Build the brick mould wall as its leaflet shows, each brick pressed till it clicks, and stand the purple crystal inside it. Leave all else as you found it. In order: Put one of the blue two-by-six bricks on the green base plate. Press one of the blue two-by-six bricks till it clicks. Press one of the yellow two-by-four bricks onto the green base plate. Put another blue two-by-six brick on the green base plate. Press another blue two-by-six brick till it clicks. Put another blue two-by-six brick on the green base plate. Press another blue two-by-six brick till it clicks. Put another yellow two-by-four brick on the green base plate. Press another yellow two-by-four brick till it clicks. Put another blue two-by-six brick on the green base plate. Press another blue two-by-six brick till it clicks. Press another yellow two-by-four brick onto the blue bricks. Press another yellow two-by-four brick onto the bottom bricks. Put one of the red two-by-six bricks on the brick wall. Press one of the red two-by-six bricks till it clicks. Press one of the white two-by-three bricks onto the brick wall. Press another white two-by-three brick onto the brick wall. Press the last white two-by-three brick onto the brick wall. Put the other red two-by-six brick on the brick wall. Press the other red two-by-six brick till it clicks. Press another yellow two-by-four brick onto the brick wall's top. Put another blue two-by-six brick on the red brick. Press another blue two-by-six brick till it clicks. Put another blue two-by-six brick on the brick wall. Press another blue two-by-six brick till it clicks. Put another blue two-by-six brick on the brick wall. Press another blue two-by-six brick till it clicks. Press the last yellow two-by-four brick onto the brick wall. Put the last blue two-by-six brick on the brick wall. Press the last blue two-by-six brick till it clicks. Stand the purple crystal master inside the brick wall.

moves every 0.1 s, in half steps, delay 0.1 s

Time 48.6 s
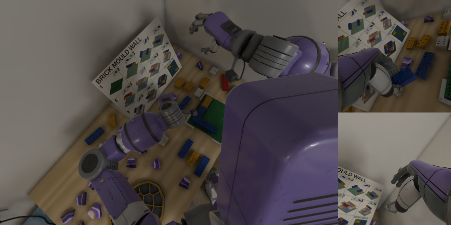C569 R519592341468582547453443568048t515515624i524578625m506578625r490540566e613605309 L494669315500600500525500403025t515474624i524434625m506434625r490457556e438633250

hold
hold
R500500500
hold
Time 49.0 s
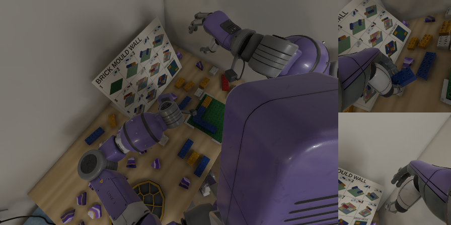C569 R520592340467582547454443567048t515515624i524578625m506578625r490540566e611605310 L494668314500600500525500403025t515474624i524434625m506434625r490457556e436633251

hold
hold
L530480503500512500500
L565462509500524500500
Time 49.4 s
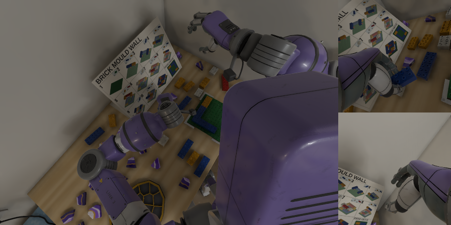C569 R519592340467582547453443567048t515515624i524578625m506578625r490540566e611605310 L494668315500600500524500403025t515474624i524434625m506434625r490457556e436633251

L596466513500534500500
L614482515500542500500e559486554
L623494516500546500500e564490551
L629502515502548500500e572496548
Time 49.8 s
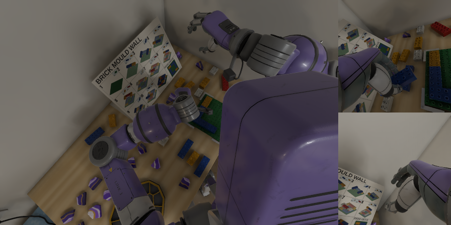C569 R519592341468582547453443567048t515515624i524578625m506578625r490540566e611605311 L516662318499600500497500400025t515474624i524434625m506434625r490457556e446630260

L627510516502546500500e575502542
L624520514500546500500e579504537
L620530514500544498500e578510529
L614542513502542498500e569492526
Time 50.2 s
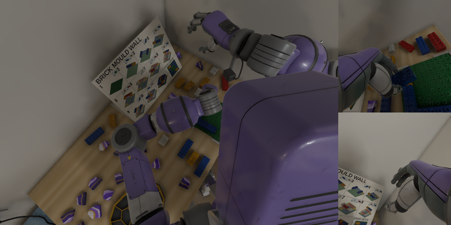C569 R519592341468582547453443567048t515515624i524578625m506578625r490540566e611605311 L542665321499600500464499407025t515474624i524434625m506434625r490457556e462629270

L590556512502534498500e557488520
L563564509502524498500e543508509
L531564504502512498500e524528499
L508554501e507530495
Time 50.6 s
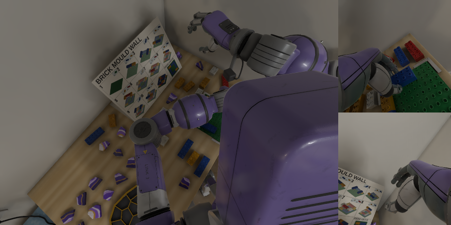C569 R519592341468582547453443567048t515515624i524578625m506578625r490540566e611605311 L560677323499600500444500417025t515474624i524434626m506434625r490457556e475629274

L500534500
L500512500
hold
hold
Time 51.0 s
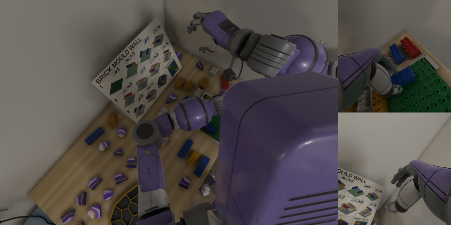C569 R519592341467582547453443567048t515515624i524578625m506578625r490540566e611605311 L560683323500600501444500417025t515474624i524434625m506434625r490457556e477633273

L496502502500500498500
L494504505
L494504505498498498500
L498504502
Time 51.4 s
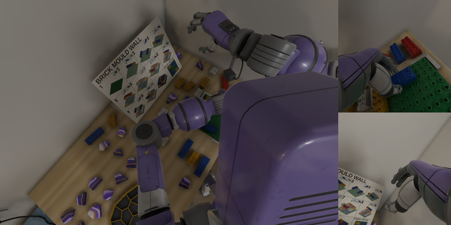C569 R519592341467582547453443567048t515515624i524578625m506578625r490540566e611605311 L560683324501600500444501417025t515474624i524434625m506434625r490457556e476634273

L500504500
L498506500
L498512500
L496516500
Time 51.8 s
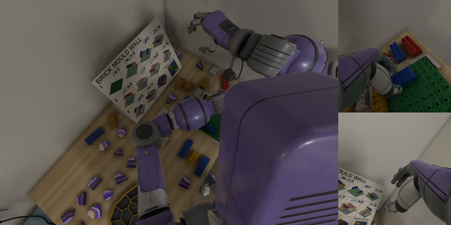C569 R519592340467582547453443567048t515515624i524578625m506578625r490540566e611605311 L559684324501600500444501417025t515474624i524434625m506434625r490457556e476634273

L496510500
L498504500
hold
L498504500
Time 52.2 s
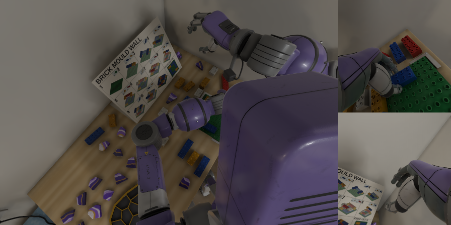C569 R519592341467582547453443567048t515515624i524578625m506578625r490540566e611605311 L559684324501600500444501417025t515474624i524434625m506433625r490457556e476635273

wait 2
L498502500t501482495i499510497m500509497
L498500500t500499500i500500501m500501500
Lt500501500i500499500m500499500
L500498500t500501500i500499500m500499500
L500484500t500501499i500498499m500498499
L500468498t500502500i500498500m500498500
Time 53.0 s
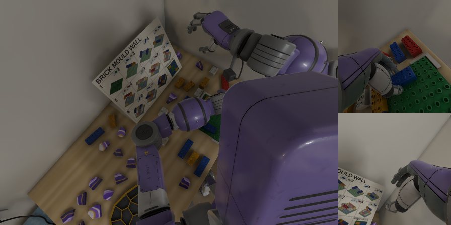C569 R519592341467582547453443567048t515515624i524578625m506578625r490540566e611605311 L559684324501600500444500417030t515476624i524431626m506431626r490457556e476634273

L493470491t500506500i500494500m500494500r500501504
L488480483500502500500t500505500i500496500m500496500r500503506
L483494476500502502500t500502500r500502508
L481504472
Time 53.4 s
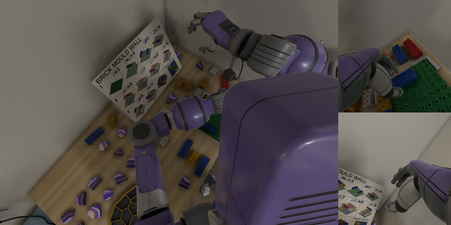C569 R519592341467582547453443567048t515515624i524578625m506578625r490540566e611605311 L558678321501600500444501417040t515481624i524426626m506426625r490459560e472632273

L488510481r500500504e483500494
L495512494
L498520500496500502500
L496532498494500505500
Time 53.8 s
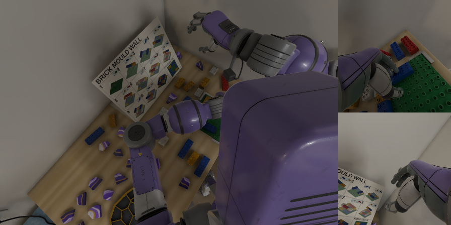C569 R519592340467582547453443567048t515515624i524578625m506578625r490540566e611605310 L555680318500600500444500417039t515481624i524426626m506426625r490460565e470632272

L494538497494500505500
L491546495493500507500i500498500
L491546495491498507500i500497500m500498502
Li500496501m500498503
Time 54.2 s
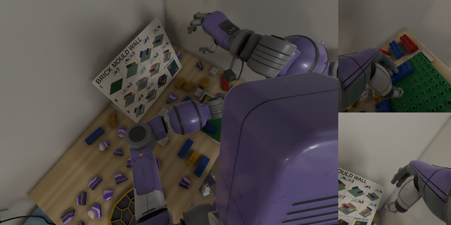C569 R519592340467582547453443567048t515515624i524578625m506578625r490540566e611605310 L555682318500600500443500418038t515481624i524428624m506428623r490460566e471633272

Lm500497504
Li500495502
Lm500496505
Li500494502
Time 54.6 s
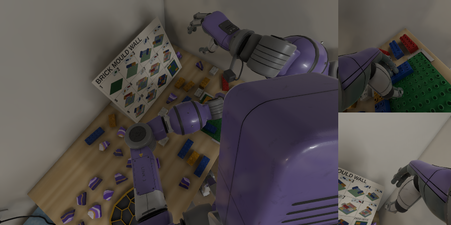C569 R519592340467582547453443567048t515515624i524578625m506578625r490540566e611605310 L555682318500600500444500417037t515481624i524429625m506428624r490460566e471634272

L492538497t500503500i500490502m501492505
L494520499494500503500t500509500i500482501m501484504
L498500502498500500500t500514500i499474499m501476503
L495478511500500500500t500517500i499467497m501468501
L487460524i500466496m500467499e493468507
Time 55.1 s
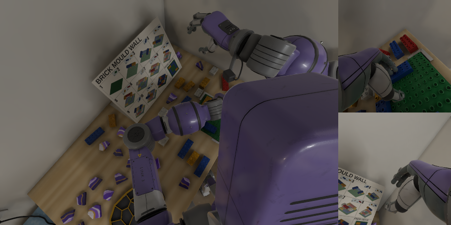C569 R519592340468582547453443567048t515515624i524578625m506578625r490540566e611605310 L555680318501600501443501418059t515491624i523417626m507417626r490460566e470634271

L461458543t500507500i501491499m500489498
L434464560i501508502m499507499
L418474572498502500500i501513503m500511500
L414484578m500508500
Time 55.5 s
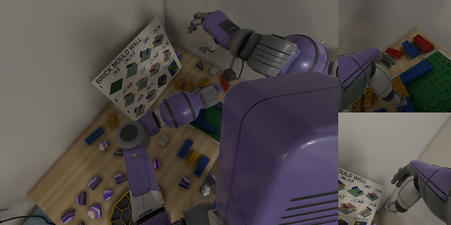C569 R519592340467582547453443567048t515515624i524578625m506578625r490540566e611605311 L542672330500600500443500418084t515501624i524402625m506402625r490460566e464627271

L413494583
L413500581e490490497
L411506581500502500500
L416512576
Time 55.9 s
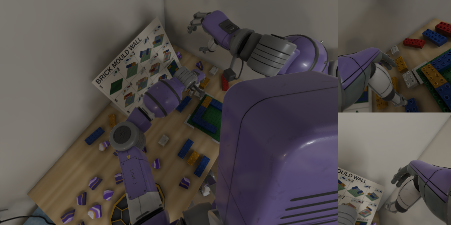C569 R519592340467582547453443567048t515515624i524578625m506578625r490540566e611605311 L523671348500600500442500419081t515501624i524405626m507405625r490460566e462625271

L425520569
L438526557
L460532539
L476534523e521504506
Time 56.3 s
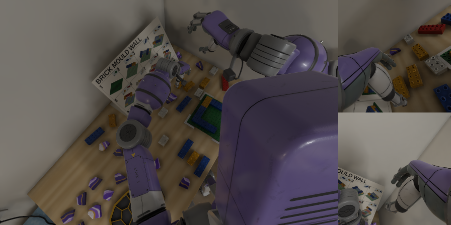C569 R519592341468582547453443567048t515515624i524578625m506578625r490540566e611605311 L511675359501600499442500419081t515501624i524405626m507405625r490460566e467626272

L489524509
hold
hold
hold
